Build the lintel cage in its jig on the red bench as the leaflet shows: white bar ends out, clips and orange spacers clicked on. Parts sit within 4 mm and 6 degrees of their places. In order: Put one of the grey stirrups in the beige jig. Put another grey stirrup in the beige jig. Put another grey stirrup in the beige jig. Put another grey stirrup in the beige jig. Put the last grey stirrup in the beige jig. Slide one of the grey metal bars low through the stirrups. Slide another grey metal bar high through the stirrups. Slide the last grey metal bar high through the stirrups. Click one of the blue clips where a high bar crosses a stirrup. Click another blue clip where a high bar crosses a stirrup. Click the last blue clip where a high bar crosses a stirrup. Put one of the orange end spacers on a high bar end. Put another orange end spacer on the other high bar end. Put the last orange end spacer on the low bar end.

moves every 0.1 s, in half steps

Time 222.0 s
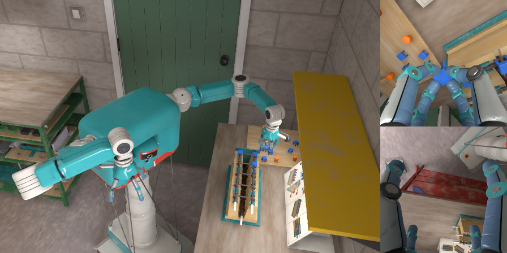C539 R447730450500600501568499573126t500427623i572500623m500572623r428500623e382698427 L595776556501600506509506401017t500514623i515500623m500484623r485500623e565730619

L473474486498462506500
L473474489498464506500
L473474489498464506500
L473476489498464506500
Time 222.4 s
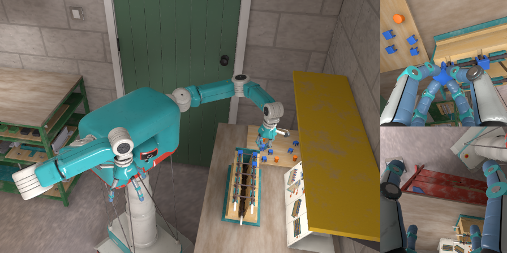C539 R447730450500600501568499573126t500427623i572500623m500572623r428500623e382698427 L589771553495600504537506407017t500514623i515500623m500484623r485500623e565728618

L471480488498464506500i480501489r520501488
L471482488498464506500i480501489r520501488
L470486487496464505500i480501489r520501489
L468488486498464503500i480501489r520501489
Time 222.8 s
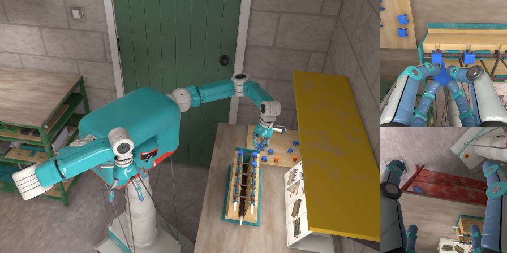C539 R447730450500600501568499573126t500427623i572500623m500572623r428500623e382698427 L582768550491600500561506421017t500514623i515500623m500484623r485500623e565727618

L467492487499462502500i480501489r520501489
L465498486500462500500i480501489r520501489
L465504486501464498500i480501489r520501489
L464508485502464497500i480501489r520501489e500492497
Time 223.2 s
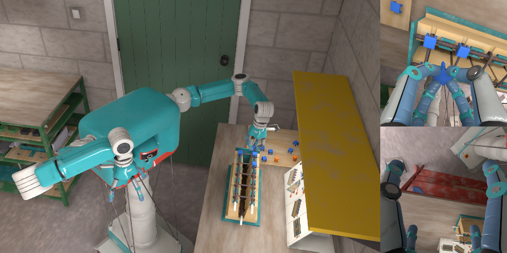C539 R447730450500600501568499573126t500427623i572500623m500572623r428500623e382698427 L575768547491600498580506441017t500514623i515500623m500484623r485500623e565727618

L461512485501464496500i480502489r520502489
L458516485502464494500i480502489r520502489
L458520485503464492500i480502489r520502489
L458520483503464492500i480502489r520502489
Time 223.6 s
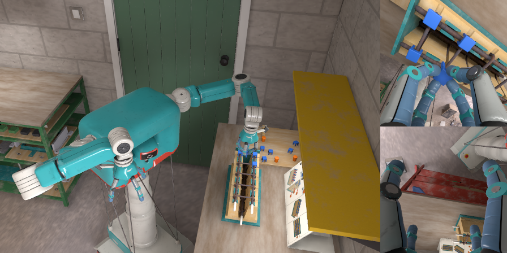C539 R447730450500600501568499573126t500427623i572500623m500572623r428500623e382698427 L566773543497600498594502465017t500514623i515500623m500484623r485500623e565726617

L462518483502468494500i480502489r520502489
L470516487502474497500i480502489r520502489
L481510492502482497500i480502489r520502489
L491502498501492498500i480502489r520502489
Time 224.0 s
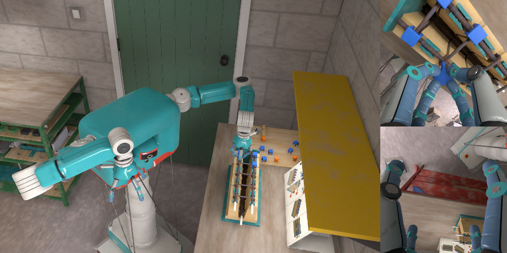C539 R447730450500600501568499573126t500427623i572500623m500572623r428500623e382698427 L560776540500600500598500482017t500514623i515500623m500484623r485500623e567728613

Li480502489r520502489
Li480502489r520502489
Li480502489r520502489
L499502502i480502489r520502489
L499510502i480502489r520502489
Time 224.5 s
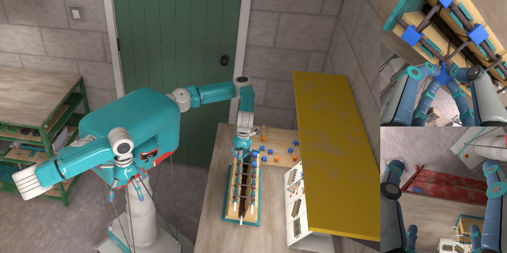C539 R447730450500600501568499573126t500427623i572500623m500572623r428500623e382698427 L560777541500600500598500482017t500514623i515500623m500484623r485500623e567728613

L500520503498500499500i480502489r520502489
L502528501i480502489r520502489
L502528501i480502489r520502489
L500522500498502499500i480502489r520502489
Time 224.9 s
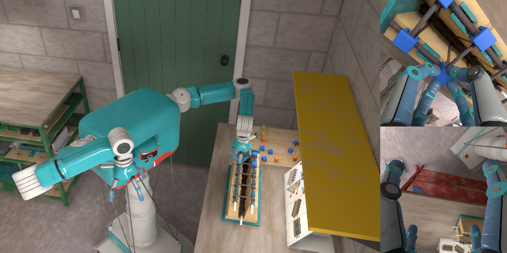C539 R447730450500600501568499573126t500427623i572500623m500572623r428500623e382698427 L561783541500600499598499482017t500514623i515500623m500484623r485500623e567731614

L499514502i480502489r520502489
Li480502489m500518490r520502489
Lt500493496i489501495m500509495r511501495
Lt500499500i499500500m500501500r501500500
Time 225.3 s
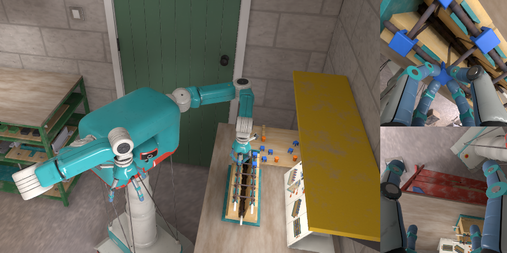C539 R447730450500600501568499573126t500427623i572500623m500572623r428500623e382698427 L561785541501600499598499481017t500515623i516500623m500484623r485500623e567731614

Lt500502500i501500500m500499500r499500500
Lt500503500i502500500m500498500r498500500
Lt500503499i503500499m500497499r497500499
Lt500505499i506500499m500494499r493500499
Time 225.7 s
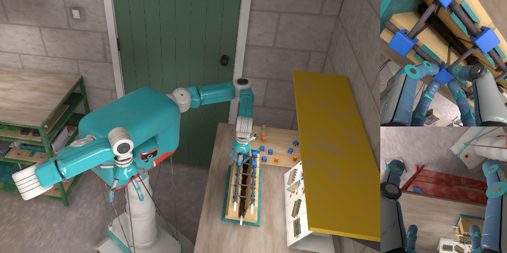C539 R447730450500600501568499573126t500427623i572500623m500572623r428500623e382698427 L561784541501600499598499481024t500518623i518500623m500481622r482500623e567731614

Lt500505500m500495500r494500499
Lm500497501r496500500
Li501500500
hold
L500492500
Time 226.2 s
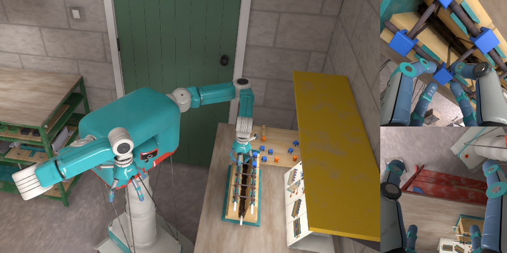C539 R447730450500600501568499573126t500427623i572500623m500572623r428500623e382698427 L561784541501600499598499481032t500523623i523500623m500477623r477500623e567731614

L500482500
L499480502t500492500i492500500m500508500r508500500
Lt500497499i498500499m500503499r502500499
Lt500494497i491500496m500510496r509500496
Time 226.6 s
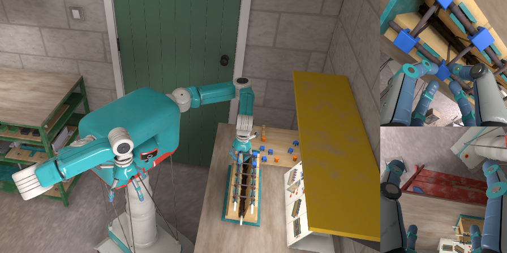C539 R447730450500600501568499573126t500427623i572500623m500572623r428500623e382698427 L561782541501600498598499481023t500518623i519500623m500481623r481500623e567730614

Lt500495500i496500500m500505500r505500500
Lt500498501i498500501m500503501r502500501
Lt500499502i500500502m500501502r501500502
Lt500497501i497500501m500502501r503500501
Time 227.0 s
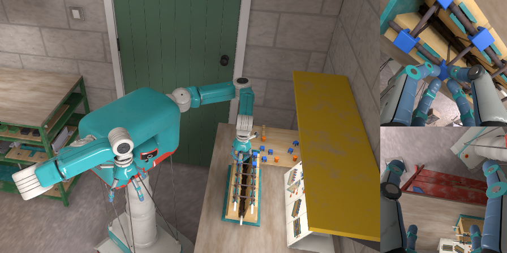C539 R447730450500600501568499573126t500427623i572500623m500572623r428500623e382698427 L561782541501600499598499481016t500515623i516500623m500486623r485500623e567730614

Lt500496498i495500498m500506497r505500498
Lt500490495i487500494m500514493r513500493
Lt500499500i499500500m500501500r501500500
L500500500t500503502i503500502r497500502
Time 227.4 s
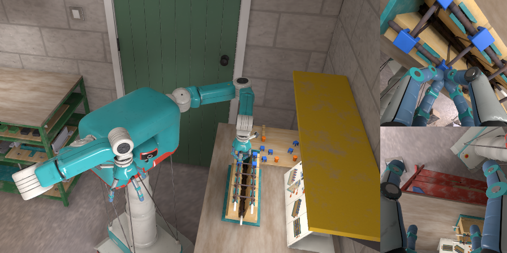C539 R447730450500600501568499573126t500427623i572500623m500572623r428500623e382698427 L561782541501600499598499481003t500509621i509500620m500493620r491500620e567730614

L500508500t500501501i500500501m500500501r500500501
L499516502t500499501i499500501m500500501r501500501
L499518502t500497499i496500498m500504498r504500498
L499520502t500495498i494500497m500506497r508500496
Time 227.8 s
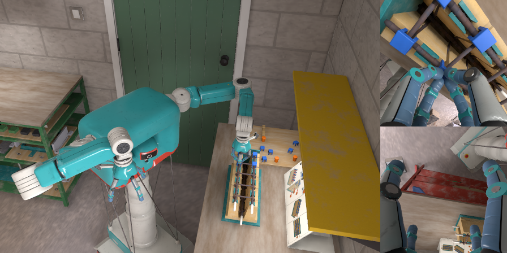C539 R446730450500600501568499573126t500427623i572500623m500572623r428500623e382698427 L561783541501600498598498481005t500510623i509500622m500491622r489500623e567731614

Lt500495497i493500496m500508496r509500495
L499520504t500495497i493500497m500507496r510500495
Lt500495497i493500496m500508496r511500494
Lt500494497i492500496m500508496r512500493
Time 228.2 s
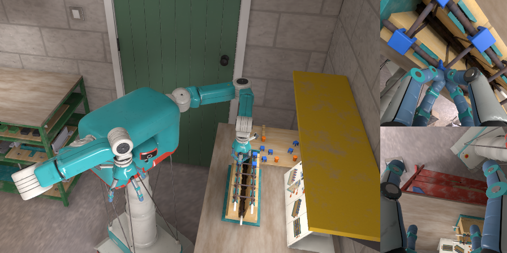C539 R446730450500600501568499573126t500427623i572500623m500572623r428500623e382698427 L561784540502600497598498481000t500508621i507500620m500494620r490500622e567731614

L499512504t500495498i493500497m500507497r511500494
L499498504t500500499i499500500m500500499r505500497
L499490504t500509501i509500502m500489502r494500500
L499490504t500514502i515500503m500484503r487500502
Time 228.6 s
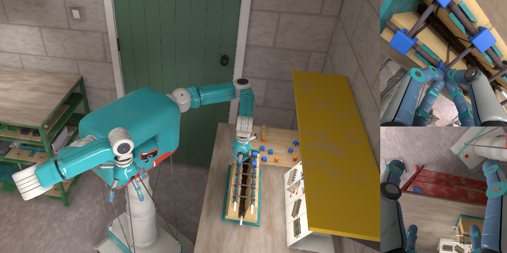C539 R447730450500600501568499573126t500427623i572500623m500572623r428500623e382698427 L561783541501600499598499481005t500510621i509500621m500492620r491500621e567731614

Lm500486503
hold
hold
hold
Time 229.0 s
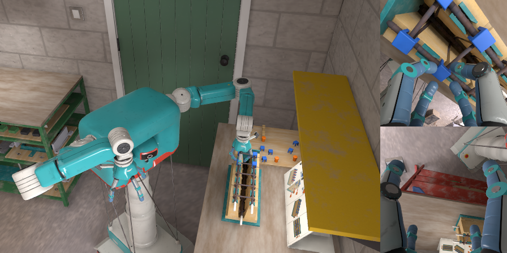C539 R447730450500600501568499573126t500427623i572500623m500572623r428500623e382698427 L561782541501600499598499481030t500522623i522500623m500478623r478500623e567731614

L497500500
L497508500
L499512502
hold
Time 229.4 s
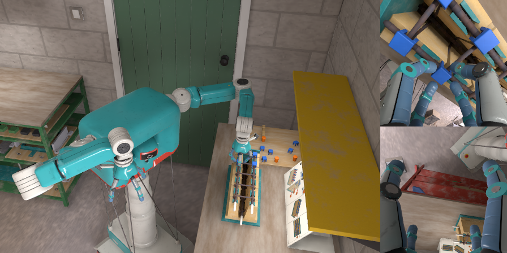C539 R447730450500600501568499573126t500427623i572500623m500572623r428500623e382698427 L561785541501600499598499481031t500522623i522500623m500478623r478500624e567732614

hold
Lt500497500i496500500m500503500r504500500
Lt500495500i495500500m500505500r506500500
Lt500495500i495500500m500505500
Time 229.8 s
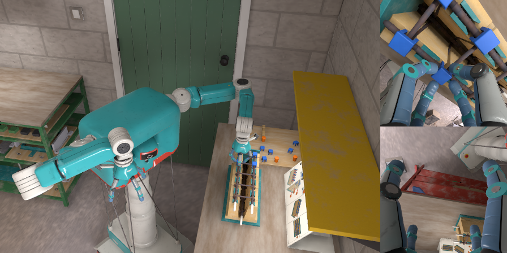C539 R447730450500600501568499573126t500427623i572500623m500572623r428500623e382698427 L561784541501600499598499481024t500519623i519500623m500481623r481500624e567732614

Lt500495500i495500500m500505500r506500500
Lt500495500i495500500m500505500r506500500
Lt500497500i494500500m500503500r506500500
Lt500496498i493500497m500507497r507500496
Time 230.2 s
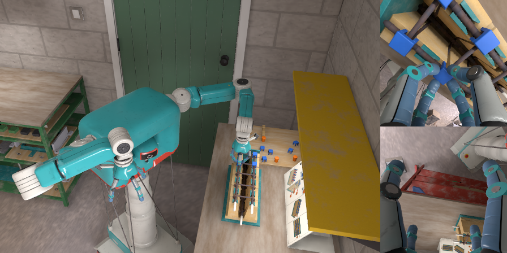C539 R447730450500600501568499573126t500427623i572500623m500572623r428500623e382698427 L561784541501600498598499481019t500516624i517500625m500483624r485500625e567732614

Lt500491495i486500492m500515492r515500491
Lt500486492i479500487m500521487r521500486
L500496500i480500488m500520488r520500488
L500494500i481500489m500519489
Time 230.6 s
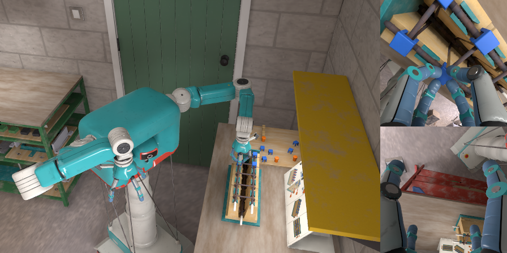C539 R447730450500600501568499573126t500427623i572500623m500572623r428500623e382698427 L561784541501600499598499481016t500515623i512500622m500485623r486500623e567732614

L498492499i486500492
L499490502
L499492502
hold
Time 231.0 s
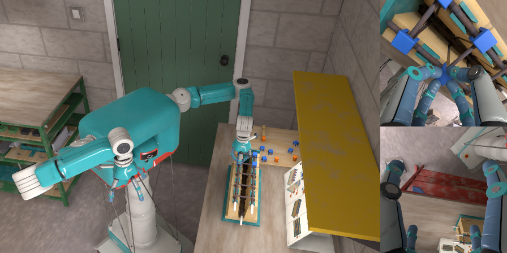C539 R447730450500600501568499573126t500427623i572500623m500572623r428500623e382698427 L561783541501600499598499481016t500514623i513500622m500485623r486500623e567731614

hold
L500502500
L499506502
L499504502
Lt500490494i490500494m499515492r514500492
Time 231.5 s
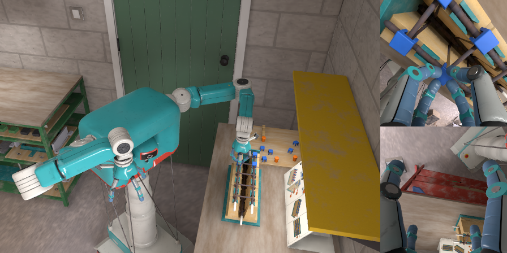C539 R447730450500600501568499573126t500427623i572500623m500572623r428500623e382698427 L561784541501600498598499481016t500514623i513500622m500485623r486500623e567732614

Lt500497499i496500499m500505498r505500498
Lt500501500i501500500m500499500r499500500
Lt500502500i502500500m500498500r498500500
Lt500503500i504500500m500497500r497500500
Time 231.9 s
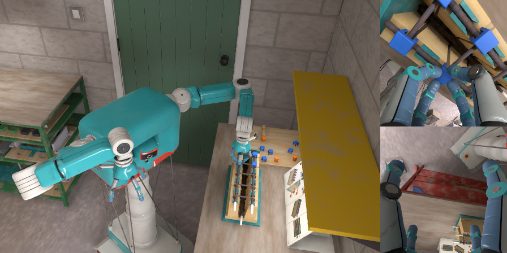C539 R447730450500600501568499573126t500427623i572500623m500572623r428500623e382698427 L561784541501600499598499481020t500516623i513500622m500483623r484500623e567732614

Lt500504500i505500501m500496500r496500500
Lt500505500i509500501m500495500r493500500
Lr495500500
Li505500501
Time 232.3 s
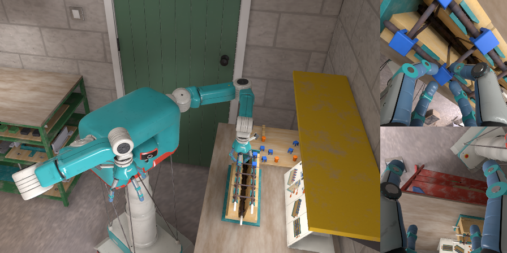C539 R447730450500600501568499573126t500427623i572500623m500572623r428500623e382698427 L561784541501600499598499481030t500521623i521500622m500478623r479500623e567732614

Lt500501500
L499498502
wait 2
L497500498500490500500
L495500494500482500500
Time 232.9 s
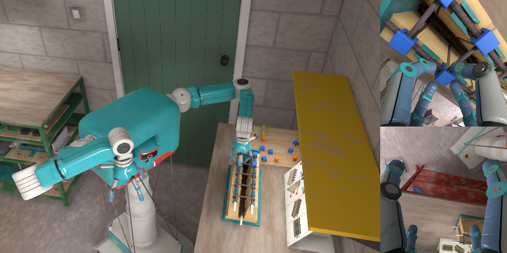C539 R447730450500600501568499573126t500427623i572500623m500572623r428500623e382698427 L561784541501600499599499484032t500522623i523500623m500477623r478500623e567732614

L496500495
hold
hold
Lt500496500i496500500m500505500r504500500
Lt500495500i495500500r505500500
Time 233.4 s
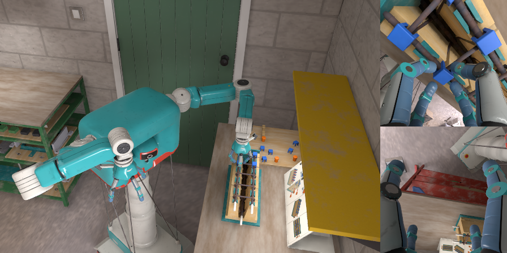C539 R447730450500600501568499573126t500427623i572500623m500572623r428500623e382698427 L560785540501600499599499489030t500522623i522500623m500478623r478500623e567732613

Li495500500m500505500r505500500
Lt500495500i494500500m500506500r505500500
Lt500495500i495500500m500506500r505500500
Li494500500m500506500r505500500
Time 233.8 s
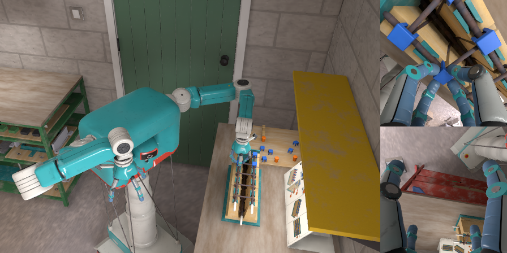C539 R447730450500600501568499573126t500427623i572500623m500572623r428500623e382698427 L560785540501600499599499489020t500516623i517500624m500483624r483500624e567732613

Lt500497498i495500497m500506497r505500497
Lt500492495i487500493m500513492r512500493
Lt500487492i481500488m500520487r519500488
Lt500487493i481500489m500520488r519500489
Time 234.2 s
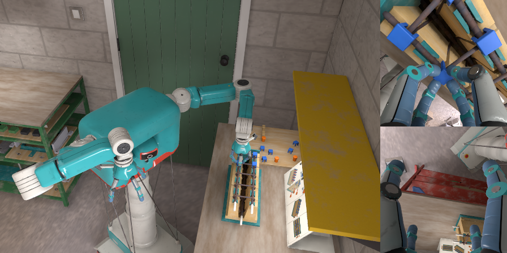C539 R447730450500600501568499573126t500427623i572500623m500572623r428500623e382698427 L560785540501600499599499489017t500515622i515500623m500485623r485500622e567732613

hold
L499494502m500519489r518500490
L499490502
L502480504500508500500
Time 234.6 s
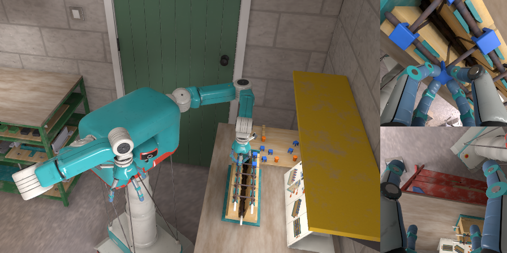C539 R447730450500600501568499573126t500427623i572500623m500572623r428500623e382698427 L560784540501600499599499488017t500515622i515500623m500485623r485500622e567732613

L504468508501512498500
L505450506502498497500
L505434504502482497500
L507434501502470494500
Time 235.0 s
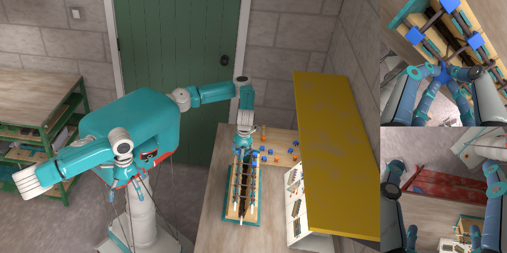C539 R447730450500600501568499573126t500427623i572500623m500572623r428500623e382698427 L562772541503600500600497494017t500515622i515500623m500485623r485500622e567727613

L509444502504464495500
L509452495501464498500
L510458487497464500500
L509464482495464504500
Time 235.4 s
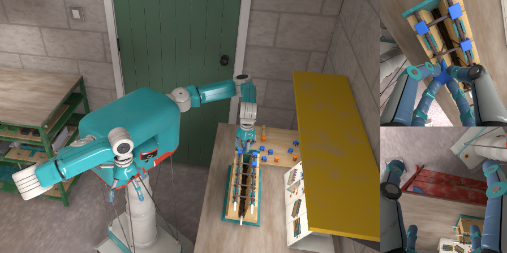C539 R447730450500600501568499573126t500427623i572500623m500572623r428500623e382698427 L564762539504600501597496522017t500515622i515500623m500485623r485500622e566723610

L508472476492464507500
L509478472490466510500
L510482470489466511500e500492490
L510486470490466510500e500492490
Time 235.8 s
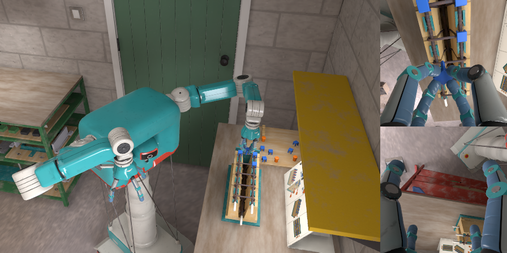C539 R447730450500600501568499573126t500427623i572500623m500572623r428500623e382698427 L567758532497600494588506547017t500515622i515500623m500485623r485500622e567722607

L508488471488466509500e501500488
L509494472489466507500
L512500474492464507500
L511506476495464506500
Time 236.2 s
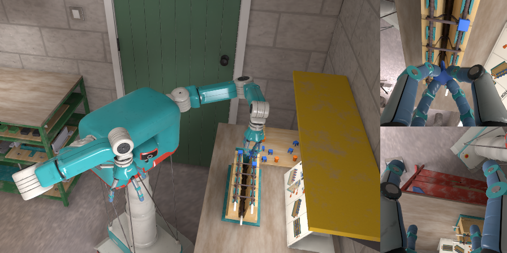C539 R447730450500600501568499573126t500427623i572500623m500572623r428500623e382698427 L569758526493599486571515568017t500515622i515500623m500485623r485500622e567722604

L510514480499464504500
L511522483503464502500
L511528489507464501500
L512534491510464497500
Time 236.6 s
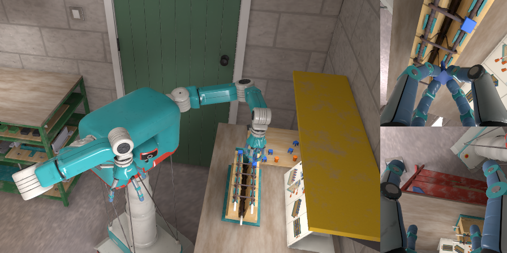C539 R447730450500600501568499573126t500427623i572500623m500572623r428500623e382698427 L572764522496599488550513586017t500515622i515500623m500485623r485500622e568724601

L511538493512466497500
L511542496512466497500
L511540496512466497500
L508532496511470499500
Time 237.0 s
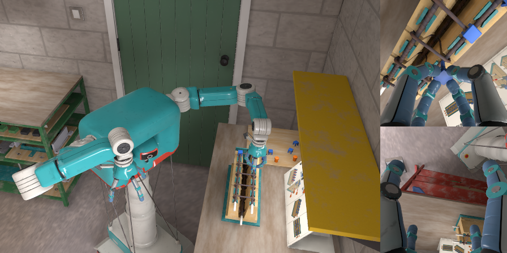C539 R447730450500600501568499573126t500427623i572500623m500572623r428500623e382698427 L574773521499600497526503597017t500515622i515500623m500485623r485500622e568727595

L508524496508478499500
L504512498504488498500
hold
hold
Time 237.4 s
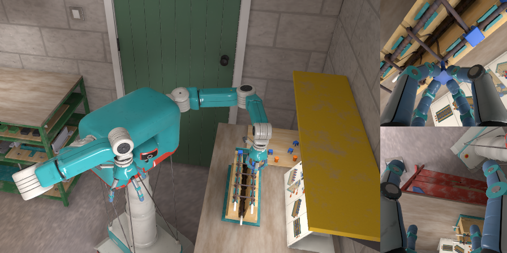C539 R447730450500600501568499573126t500427623i572500623m500572623r428500623e382698427 L575776521500600500518500598017t500515622i515500623m500485623r485500622e568728593

L498506503499500494500t500487493i482501490r517501491
L494514501499502489500e499494507
L492516497499504489500e494458501
L496512499499502492500e485416496
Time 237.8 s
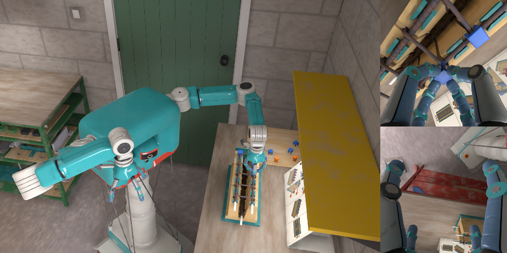C539 R447730450500600501568499573126t500427623i572500623m500572623r428500623e382698427 L575780520507600499519500598017t500515622i515500623m500485623r485500622e568724593

L496514502498500493500e479406491
L498514506496500495500e475416486
L501514508e480442487
L504514505501498498500e490476490
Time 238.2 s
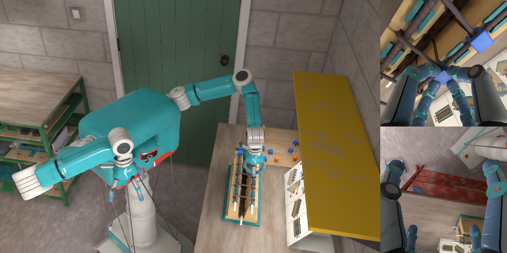C539 R446730450500600501568499573126t500427623i572500623m500572623r428500623e382698427 L575783521510599498519500598017t500515622i515500623m500485623r485500622e563707591

L500512503i482501490r517501491e498496493
L499504502500500500500t500488494i483501491m500517491r516501492e500500497
Lt500495498i492501497m500508497r507501497
Lt500501500i501500500m500499500r499500500
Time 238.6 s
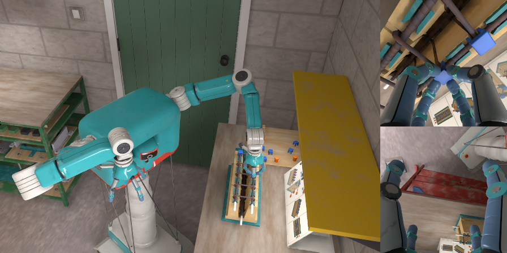C539 R447730450500600501568499573126t500427623i572500623m500572623r428500623e382698427 L575784521511599498519500598018t500515623i515500623m500484623r484500623e563706590

Lt500502500i502500500m500498500r498500500
Lt500503500i503500500m500497500r498500500
Lt500503500i504500500m500497500r497500500
Lt500505500i508500500m500494500r494500500
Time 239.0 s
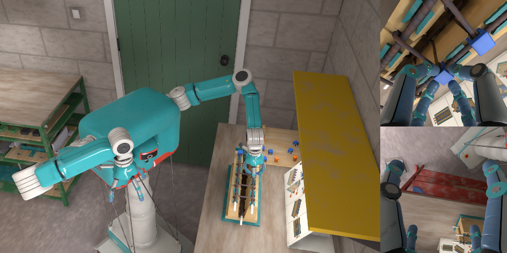C539 R447730450500600501568499573126t500427623i572500623m500572623r428500623e382698427 L575784521511599498519500598025t500519623i517500622m500481623r481500623e563706590

Lt500505500i509500501
Li509500501
Li508500501
hold
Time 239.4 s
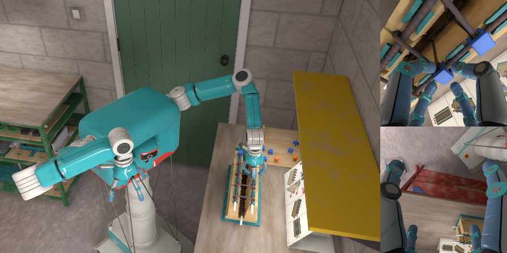C539 R447730450500600501568499573126t500427623i572500623m500572623r428500623e382698427 L575784521510599498519500598033t500523623i524500622m500477623r477500623e563706590

L499492502i506500502
L500482500t500499500m500502500r501500500
L498482499t500490500i491500501m500511500r510500500
Lt500489500i487500500r511500500
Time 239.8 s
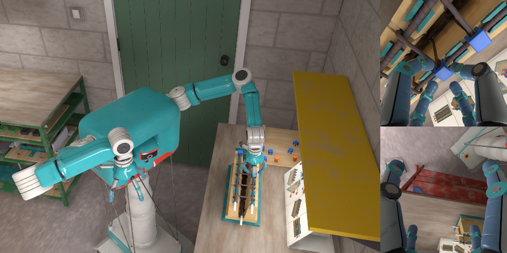C539 R447730450500600501568499573126t500427623i572500623m500572623r428500623e382698427 L575782521510599498519500598024t500518623i524500624m500481624r481500623e563705590

L499494502t500495500i486500499m500506499r505500500
Lt500496500i492500499m500504499r505500500
Lt500499500i497500499m500503499r502500499
Lt500495497i493500496m500509496r508500496
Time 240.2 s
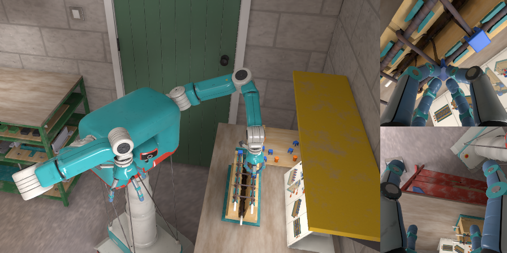C539 R447730450500600501568499573126t500427623i572500623m500572623r428500623e382698427 L575782521510599498519500598012t500513623i514500623m500487623r487500623e563705591

Lt500499499i498500499m500501499r502500499
L500498500t500496498i493500497m500505497r507500497
L500502500t500499502i499500502m500499502r501500502
L499510502t500500501i499500500m500501500r501500500
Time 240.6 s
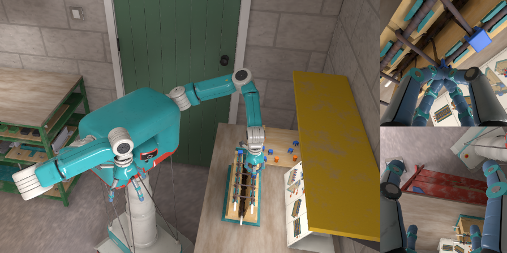C539 R447730450500600501568499573126t500427623i572500623m500572623r428500623e382698427 L575782521511599498519500598006t500510622i509500622m500491622r491500622e563705590

L499516502t500502502i503500502m500496502r497500502
L499524502t500499500i499500500m500501500r502500500e501502493
L500526503t500494497i492500496m500508496r509500495
Lt500489494i485500491m500515491r516500490
